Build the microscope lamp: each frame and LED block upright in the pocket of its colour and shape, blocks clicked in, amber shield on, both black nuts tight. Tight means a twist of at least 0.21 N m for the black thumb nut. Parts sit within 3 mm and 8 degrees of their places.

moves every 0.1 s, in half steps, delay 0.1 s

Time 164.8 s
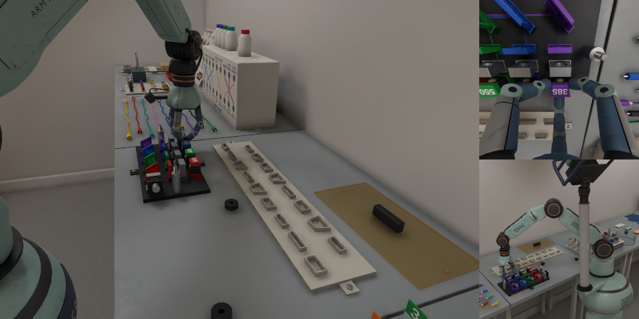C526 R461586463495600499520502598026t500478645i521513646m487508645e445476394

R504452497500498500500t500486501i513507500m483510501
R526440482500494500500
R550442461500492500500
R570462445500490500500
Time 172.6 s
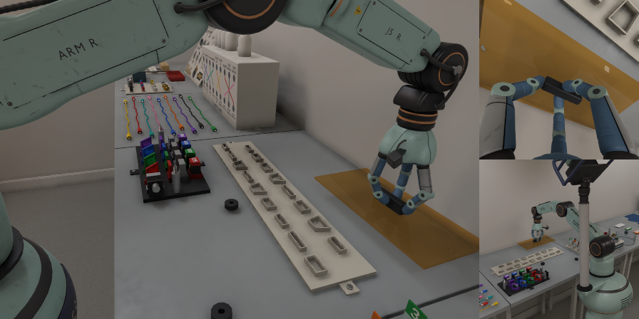C526 R575580380500600500466500594026t500467646i513507645m487507646e497495353

R442424528
R423456538i477490486
R411482543
R408496546502500501500
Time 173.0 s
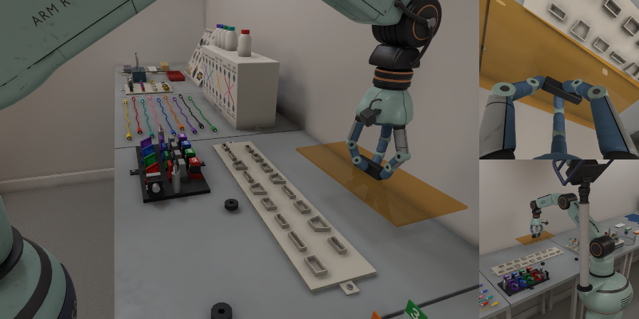C526 R562567386500600500466500594026t500467646i513507645m487507646e487479354

R406496545
R406496545
R408498546
R405498547501502503500
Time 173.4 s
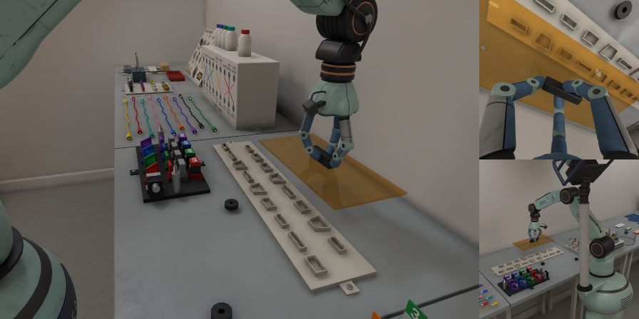C526 R541566396501600500466500594026t500467646i513508646m487507646e474467356

R406498545
R408498546
R405498547
R406496545i477490486m524488484
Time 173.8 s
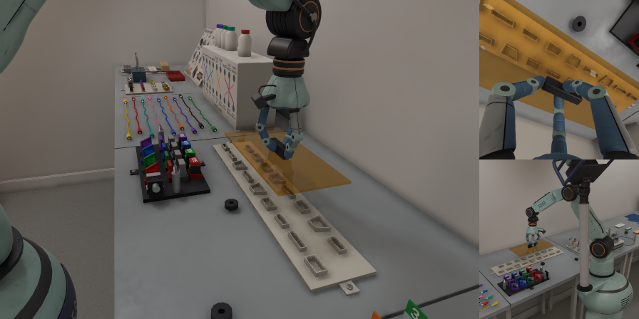C526 R520566406500600501467499594026t500467646i513508646m487507646e464459358

R408496546
R408498546
R405498547
R408498546
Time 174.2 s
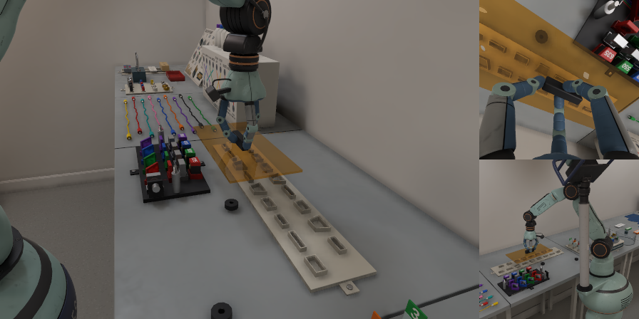C526 R502566414500600501467500594026t500467646i513508646m487507646e454454360

R408498546
R406498545502502501500
R406498545
R408498546
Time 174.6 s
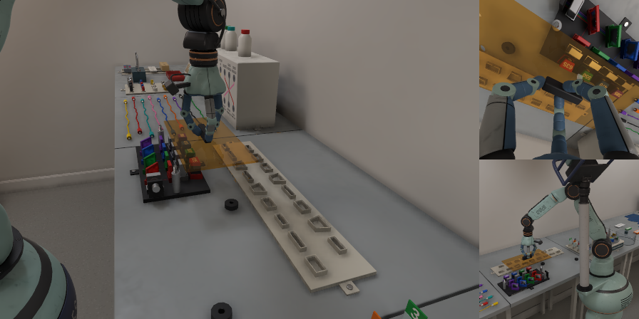C526 R478566425500600501468499595026t500467646i513508646m487507646e446452362

R410500545
R417508542
R429514535
R456514522
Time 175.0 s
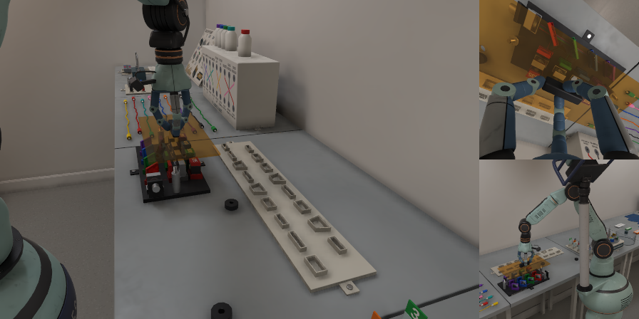C526 R459568433500600501468499595026t500467646i513508646m487507646e440452366

R485512508
R497506501
hold
R500498500
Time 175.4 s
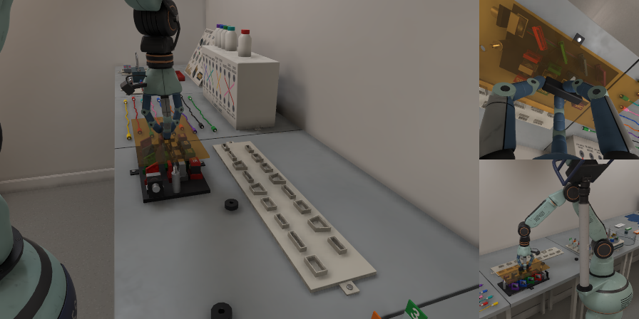C526 R455570435500600501468499595026t500467646i513508646m487507646e438453369

Ri476491486m524489484
hold
hold
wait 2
R501502498
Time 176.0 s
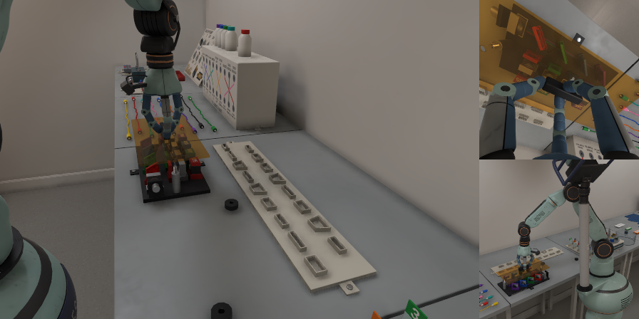C526 R455570435500600501468499595026t500468646i513508646m487508646e438453369

R501508498500502500500
R503510499
R503510499
R501510498
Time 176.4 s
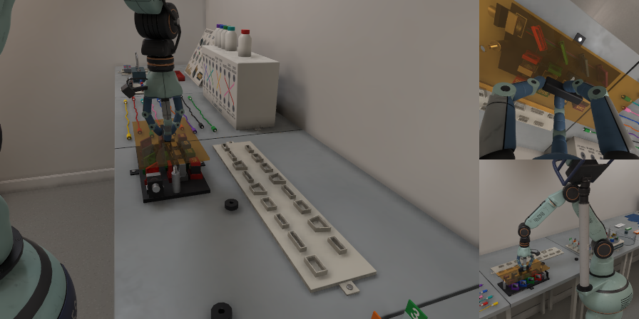C526 R455572435500600501469499595026t500468646i513508646m487508646e439453370

R501510498
R501510498
R500510500
R500508500
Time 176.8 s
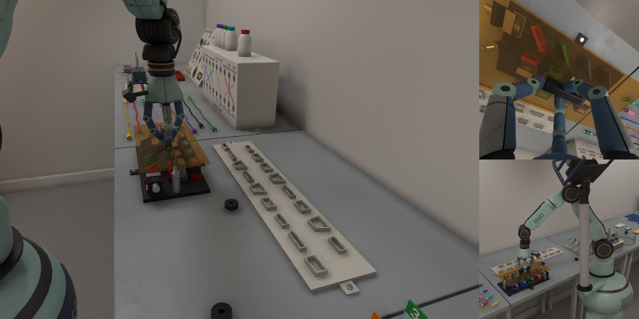C526 R455574435500600501469499595026t500468646i513508646m487508646e439454371

R500508500
R500510500
R500510500
R500510500
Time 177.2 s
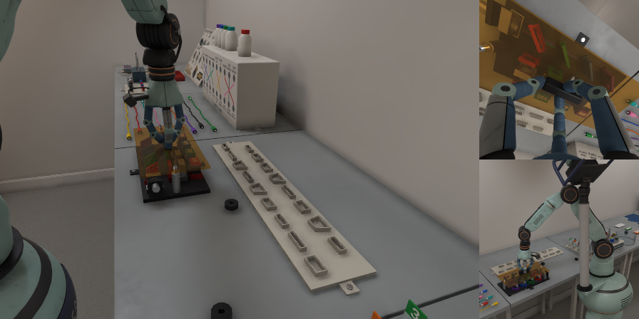C526 R455577435500600501469499595026t500468646i513508646m487508646e440455373

R498510499t500515495i475491485m525489484
R498506499
R500498500
R500498500
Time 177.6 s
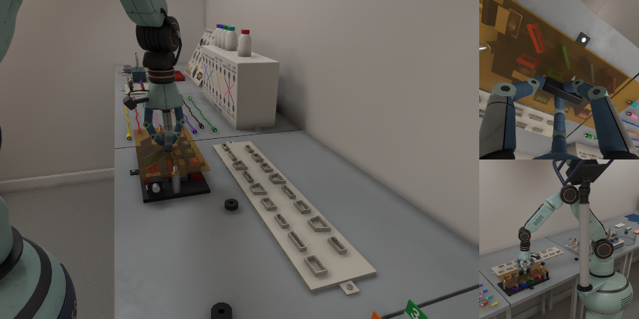C526 R455578435500600501469499595026t500468646i513509646m487508646e440456373

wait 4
R500500500t500509497i484494492m516493491
Rt500502500i497499499m503499499
Rt500498500i501501500m499501500
Rt500496500i503502500m497502500
Rt500492500i510506500m491505500
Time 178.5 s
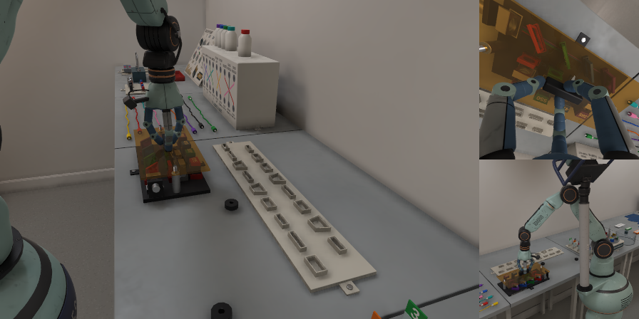C526 R455578435500600501469499595029t500467646i514509646m486509647e440455373

Rt500484500i523513499m476513499
Rt500490501i521511500m479511500
Rt500497501i513507500m487507500
Rt500506500i504502500
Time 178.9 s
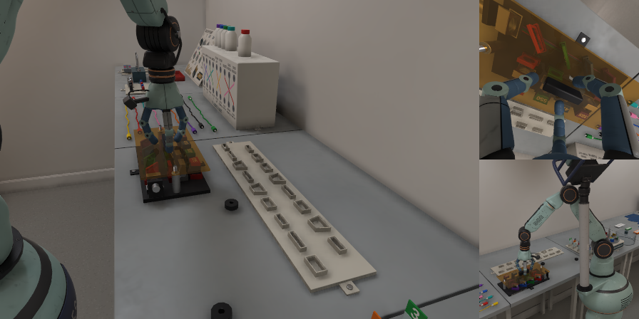C526 R455578435500600501469499595064t500453646i532519646m468518646e440456373

hold
hold
Rt500501500
hold
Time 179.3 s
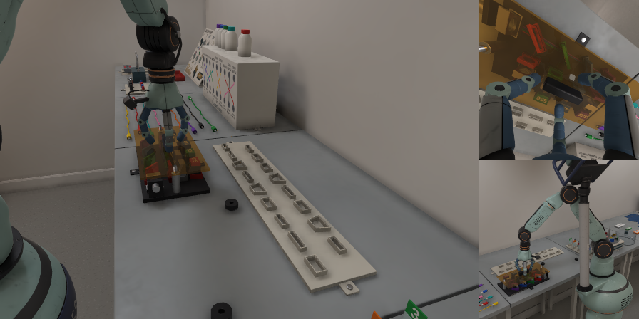C526 R455578435500600501469499595066t500459646i536521646m465521646e440456373

hold
R500498500
hold
R500488500
R501468498
R504454484500502500500
